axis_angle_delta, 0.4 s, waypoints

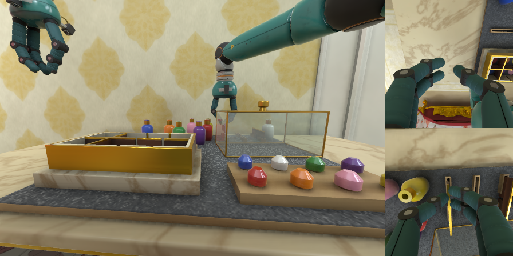R 695 -71 877, 13 -3 -99, 2 -100 3, 0, tips 0 -9 145, 12 8 147, -12 8 146. L 465 375 1020, 0 -1 -100, -1 -100 1, 13, tips 0 16 146, 12 -14 147, -12 -14 147. Base. Head 5 8. Camera 182 8 919, 99 9 -14, 9 -100 0

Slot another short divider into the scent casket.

right position: -0.3 0.2 7.5; rotation: 0.14 -0.99 0.01 1.2; thumb: 0.0 1.1 -0.5; index: 0.0 -0.9 -0.4; middle: 0.0 -0.8 -0.3
left position: 0.0 0.0 0.0; index: 0.0 0.0 0.0; middle: 0.0 0.0 0.0
base: 0.0 0.0 0.0
head: -0.1 0.0
